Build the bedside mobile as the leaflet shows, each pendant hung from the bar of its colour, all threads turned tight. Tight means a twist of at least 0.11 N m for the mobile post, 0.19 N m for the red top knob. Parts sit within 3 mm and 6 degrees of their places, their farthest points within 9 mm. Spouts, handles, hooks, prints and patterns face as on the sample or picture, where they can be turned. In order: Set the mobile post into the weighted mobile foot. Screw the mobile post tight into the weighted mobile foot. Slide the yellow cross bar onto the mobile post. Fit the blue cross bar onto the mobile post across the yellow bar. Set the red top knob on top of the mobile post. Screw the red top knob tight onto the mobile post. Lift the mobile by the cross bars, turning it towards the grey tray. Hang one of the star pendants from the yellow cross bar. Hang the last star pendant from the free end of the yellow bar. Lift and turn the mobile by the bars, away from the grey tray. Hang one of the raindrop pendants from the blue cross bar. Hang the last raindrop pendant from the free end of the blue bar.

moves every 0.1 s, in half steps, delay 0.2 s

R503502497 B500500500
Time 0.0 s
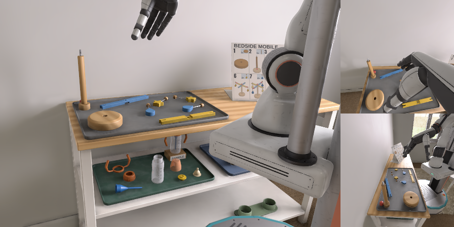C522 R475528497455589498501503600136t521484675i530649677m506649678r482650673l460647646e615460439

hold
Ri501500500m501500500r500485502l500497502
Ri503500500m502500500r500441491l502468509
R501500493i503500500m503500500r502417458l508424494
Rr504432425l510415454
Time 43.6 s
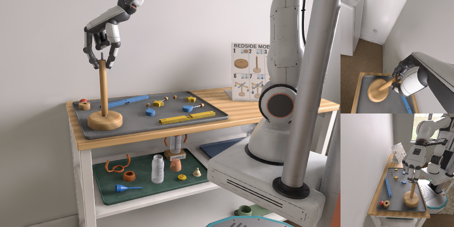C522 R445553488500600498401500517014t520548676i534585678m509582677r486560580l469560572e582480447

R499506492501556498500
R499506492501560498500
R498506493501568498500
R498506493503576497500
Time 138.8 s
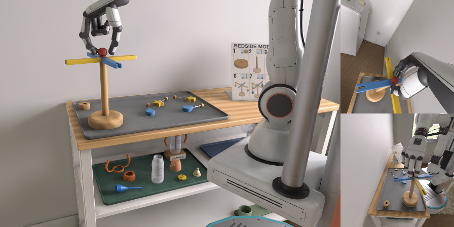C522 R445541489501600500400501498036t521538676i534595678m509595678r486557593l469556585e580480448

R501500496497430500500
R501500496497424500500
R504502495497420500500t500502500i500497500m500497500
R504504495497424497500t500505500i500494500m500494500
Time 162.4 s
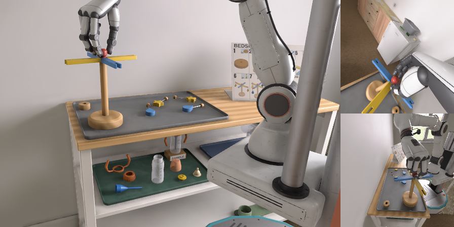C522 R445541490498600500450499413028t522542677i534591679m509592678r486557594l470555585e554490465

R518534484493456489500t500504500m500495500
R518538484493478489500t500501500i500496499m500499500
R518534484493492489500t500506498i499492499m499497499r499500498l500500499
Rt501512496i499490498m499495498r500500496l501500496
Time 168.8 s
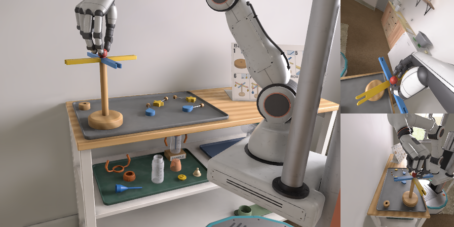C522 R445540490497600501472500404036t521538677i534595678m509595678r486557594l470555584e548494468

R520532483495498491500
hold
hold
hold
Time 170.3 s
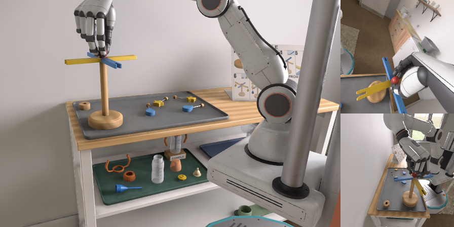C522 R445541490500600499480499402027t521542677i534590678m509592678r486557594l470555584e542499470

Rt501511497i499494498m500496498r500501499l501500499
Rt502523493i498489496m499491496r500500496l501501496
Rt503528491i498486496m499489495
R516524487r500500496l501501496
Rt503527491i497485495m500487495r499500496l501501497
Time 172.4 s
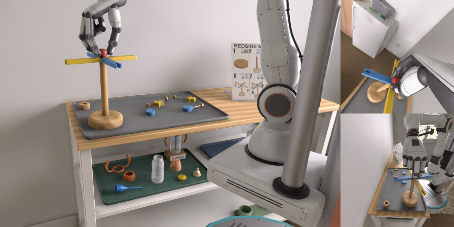C522 R445542489500600498406500466020t520546676i535585678m509589677r486561579l469559572e573482453

R501508498503560500500
R501508498503558500500
R501508496503558500500
R502510494503558500500
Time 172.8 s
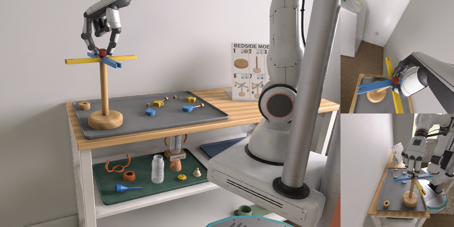C522 R445542489500600498401500513020t520545676i535585678m509589677r486561579l469559572e582480447

R501510496504560498500
R503510497503564497500
R503510497503568497500
R503510497503570497500
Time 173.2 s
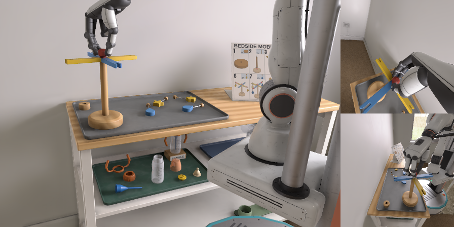C522 R445542489499600498416500554020t520545676i535585678m509589677r486561579l469559572e583480446

R501510496503570497500
R503510497503570497500t503531489
R503510497501570496500
R503510497501570496500
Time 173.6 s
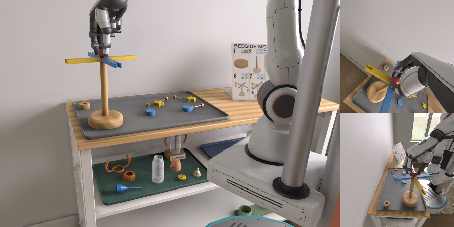C522 R445542489498600498454501589020t520545676i535585678m509589677r486561579l469559572e575481446

R504512495501570496500
R504512495501572496500
R505512494498568496500t508531489m499485494
R506514492498558496500
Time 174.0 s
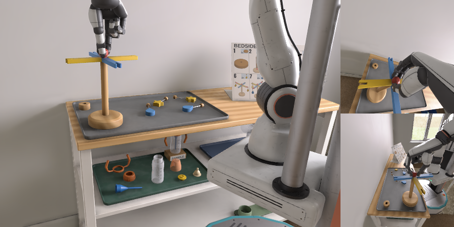C522 R445542490499600499504501600020t516546676i534584677m509589677r486561579l469559572e559485445

R506514492498544496500
R506514490498524496500
Rt510529489m499483493
hold
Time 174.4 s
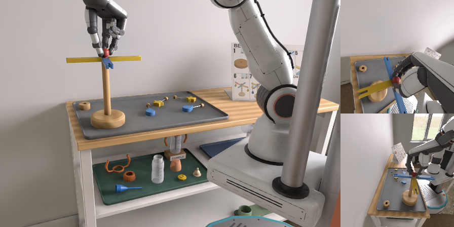C522 R446542490499600500545501589019t515547676i534584677m509590677r486561579l469559572e544493446

R502512491
Rt511529490
R502508491499494502500
R502506491499490502500t508521494i498490497m500488496
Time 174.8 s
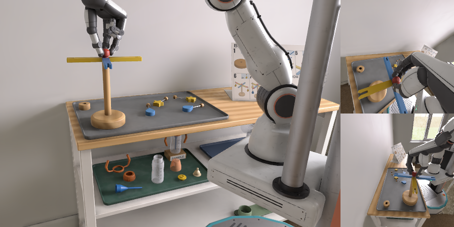C522 R446542490501600500548500588019t515547675i534584677m508590677r486561579l469559572e542494447

Rt502506498i499497499m500496499
Rt499500500i500501500m500501500
Rt499499500m500501500
Rt500499500i500501500m500501500
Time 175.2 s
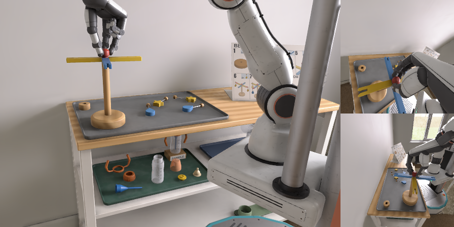C522 R446542490500600499544500590021t516546676i535585678m509591677r486561579l469559572e544493446

R502506491t500498500i500501500m500501500
Rt501494500i500507500m500504500r500499502l500499502
R502506491500498500500t504494501i499508500m500504500r500498506l501498505
Rt505496501i499507500m501504500r500498505l502496506
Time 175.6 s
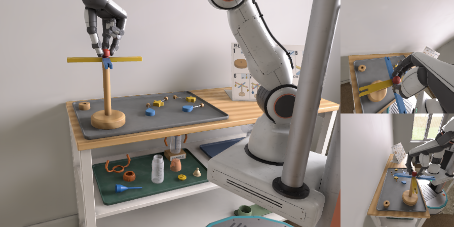C522 R446542490500600499544501590027t515544676i535588678m508595678r486561579l469559572e543493446

Rt504498501i499502500r500498508l501498507
R504502495r500500505
Rm500498500r499501505l500500505
Rt501500500m500496500r500500503
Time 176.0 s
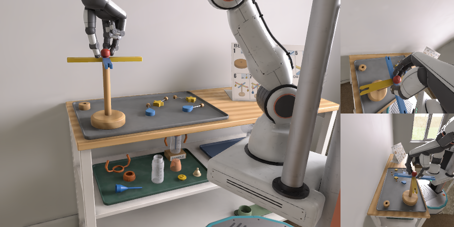C522 R445543489500600499544501590038t520538677i534595678m509599678r486558588l470556580e544493446

hold
R504504495500498500500m500497500r500499502l501500502
R505502497500486500500m499497500
R505502497500472500500r500499502
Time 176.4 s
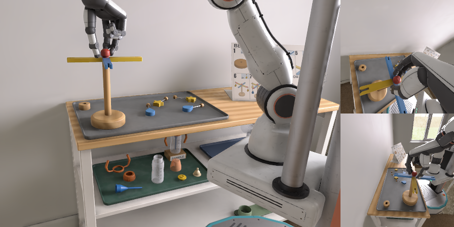C522 R445543489500600499543501590037t521538677i534595678m509597678r486558592l469556584e544493446

R505500497502456501500m500497499
R505500497502446501500
R505498497500444503500m500500499
R505500497500444503500m500501500
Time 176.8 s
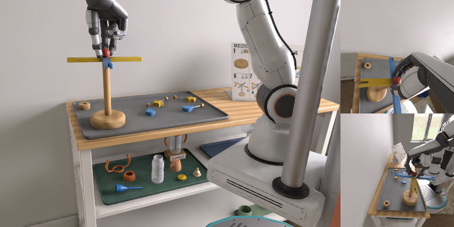C522 R446543490501600499519501598035t521538677i534595678m509594678r486557594l470556585e551489446

R505500497500442503500
R505498497500442503500
R507498498500442503500
R507498498500444503500
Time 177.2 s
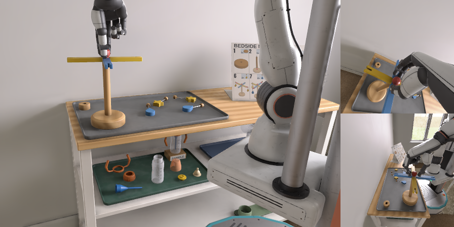C522 R447543490501600499476501597035t521538677i533595678m509595677r486557594l470556585e566483446

R507498498500444503500
R505498497500446503500
R505500497500456503500
R504500498500470503500
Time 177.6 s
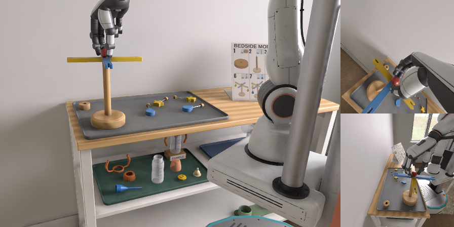C522 R447543490501600499438502578035t521538677i533595678m509595678r486557594l470556585e579480446

R503500497502484501500
hold
R502500494
hold
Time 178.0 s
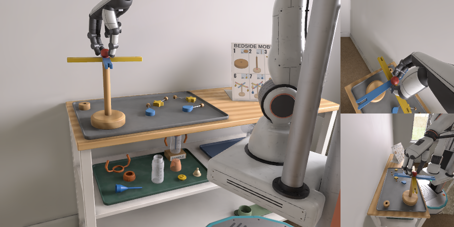C522 R448543491501600500423501564035t521538677i533595678m509595678r486557594l470556585e584480445

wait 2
R501500493
R502498491
R502500491500500500500
R501500493
hold
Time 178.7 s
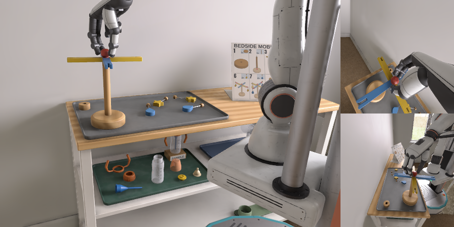C522 R448542491500600500424500565035t521538677i533595678m509595678r486557594l470556585e584480445

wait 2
Rt500501500
R501498493t500505500i500496500m500496500
hold
Rt500505500i500496500m500496500
Rt500505500i500496500m500496500
Rt500499500i500496500m500496500
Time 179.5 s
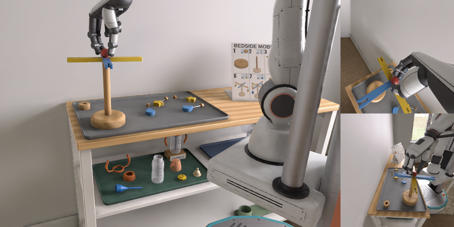C522 R448542490500600499424501565029t521542677i534592678m509592678r486557594l470556585e584480445

Ri500495500m500496500
R501502496t501510498i499497499m500497499r500500499l500500499
Rt502527492i498491497m500492496r500500496l500500496
Rt504540485i497484494m499485493l501500496
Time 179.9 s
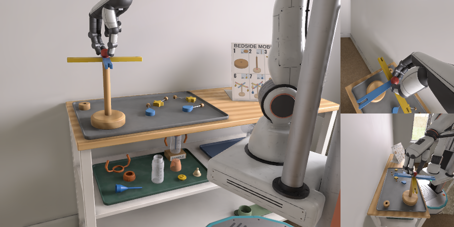C522 R448542490500600499424500565025t521541677i534588678m509588678r486557594l470556585e584480445

Rt505541483i497481493m499483492r500500496l501501496
Rr500500496l501501496
Rt505540484r500500496
Rr500501496l500501497
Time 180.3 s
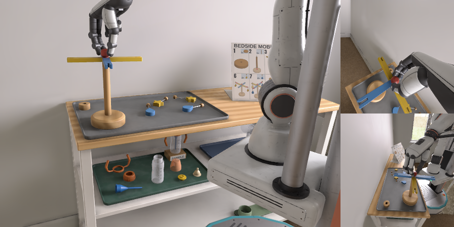C522 R448542490500600499424501565020t521546676i533588678m509587677r486557590l470556581e584480445

Rr500501496l500501497
R501504496
R501506496r499501496l500501497
R501508496500504500500
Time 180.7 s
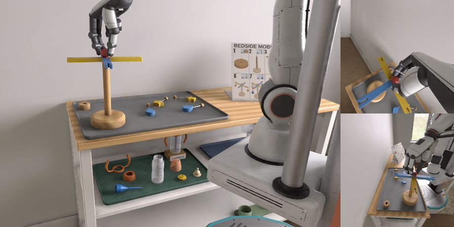C522 R448542490500600499424501564020t521546676i533588678m509587677r486558584l470558576e584480445

R501508496500510500500
R501508496501518498500r500502498l500501498
R501508496501522498500
R501508496501526498500
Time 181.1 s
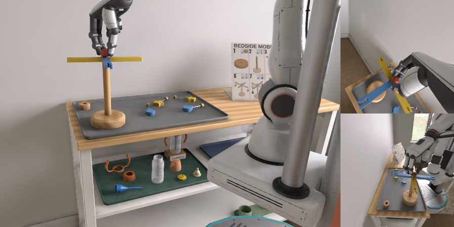C522 R448542490499600499426500567020t520546676i533588678m509587677r486558581l469559574e584480445

R501508496501526498500
R501508496501526498500
R503508497501526498500
R501508496500526500500t509540484m499481492r499501500
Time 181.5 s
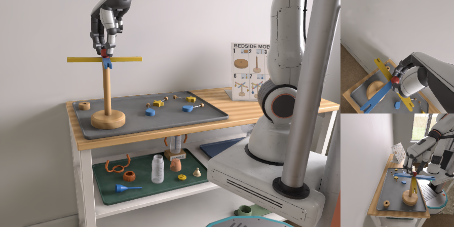C522 R448542490499600499438500579020t518546676i533587678m509587677r486560579l469560572e581480445

R501510496500526497500
R503510497500528497500
R503510497501528498500
R503510497501526498500t511540484
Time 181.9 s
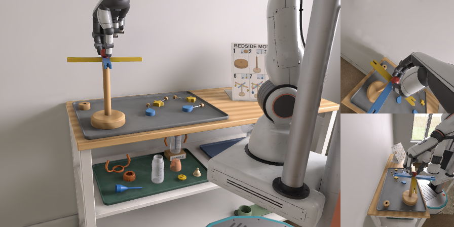C522 R448542490499600499454500589020t518546676i533587677m509588677r485560579l469560572e577481445

R503510497500526497500
R503510497500522497500
R504510495500516497500
R504510495498512499500t513540484
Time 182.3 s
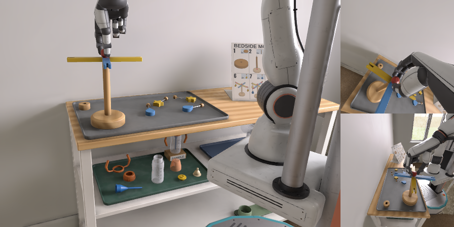C522 R447542490499600499472500596020t517546676i534587677m509588677r485561579l469560572e571482445

R504510495500512500500
R504510495501512498500
R504510495500510497500
R504512495498510499500
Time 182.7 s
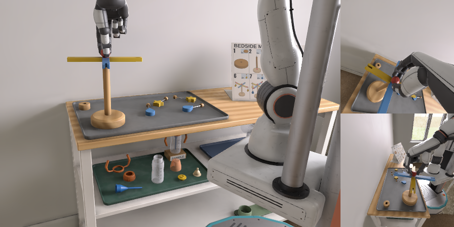C522 R447542490499600499480500598020t517546676i534587677m509588677r485561579l469560572e569482445

R505512494498512499500t514540484m498480491
R505512494498512499500
R504512495501512498500
R504512495501512498500
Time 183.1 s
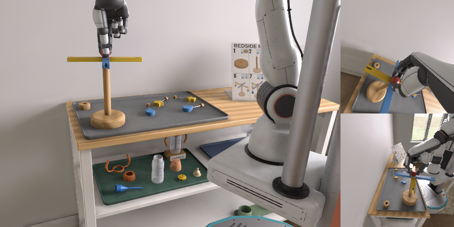C522 R447542490499600499486501599020t517546676i534587677m509588677r485561579l469560572e567483445

R504512495498510499500t516540483i496481493
R504512495498510499500
R504512495500512497500
R505512494500512497500
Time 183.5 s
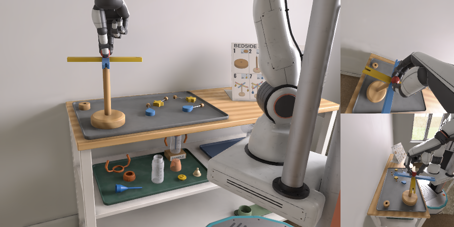C522 R447542490499600499493501600019t517547676i534587677m508588677r485561579l469560572e565483445

R504512495498512499500
R504512495498512499500
R505512494500510497500t517539484
R504502498500500500500
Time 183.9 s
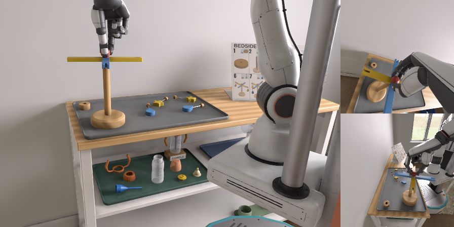C522 R447542490499600499499501600019t517547676i534587677m508587677r485561579l469560572e562484445

hold
Rt518540484i496480493
R502504494500502500500
hold
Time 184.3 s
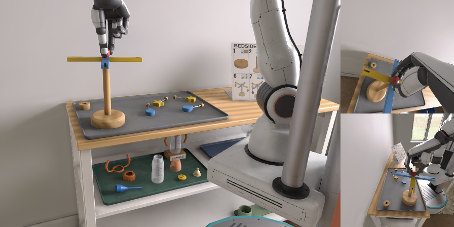C522 R447542491499600499499501600020t519547676i534588678m508587677r485561579l469560572e563484446

hold
R501504496500494500500
R501504496500484500500t513534487i496482493m500484493
R502504494500486500500t505515496i498492498m500493498
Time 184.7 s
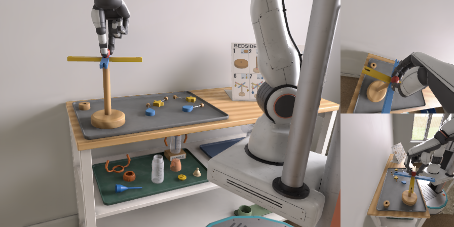C522 R447542491499600499499501600019t520547676i534588678m508587677r485561579l469560572e563484446

Rt499500500i501500500m500501500
Rt499499500i500501500m500501500
Rt499499500i500501500m500502500
Rt500499500i499502500m500502500
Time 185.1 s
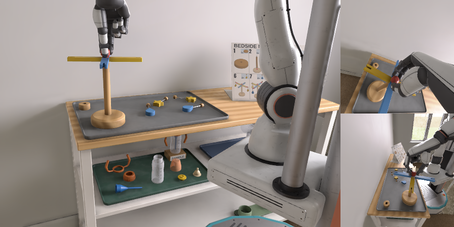C522 R448542491499600499490501599022t521545677i534589678m508587678r485561579l469560572e566483446

Rt500496500i500504500m500505500r500500501l500500501
R501502496t501492500i499507500m501508500r501497504l500499502
Rt501494500i499505500m501506500r500497509l501497507
Rt501497500i500501500m501501500r500499506l502496507
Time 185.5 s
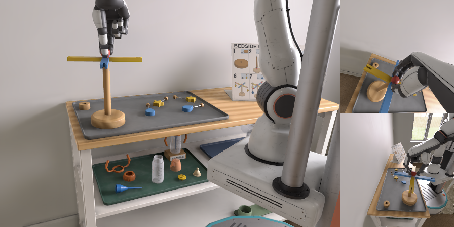C522 R447543491499600499491501600027t520543677i534592678m508591677r485561580l468560572e566483446

Rt501500500r500499504l501498507
Rr500500503l500501504
Ri500499500l501500503
Rr500500503l501500502
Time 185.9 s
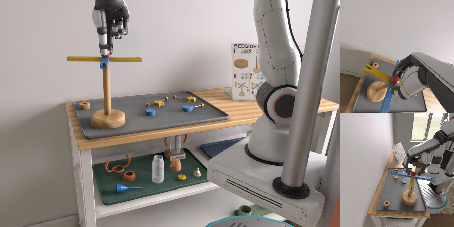C522 R447543491499600499491501600037t521537677i534596678m509595677r486557588l469556581e566483446

R502500494500498500500r500500503
R501500496501484498500r500500503l500500502
R501500498501466498500
R501498498500456500500
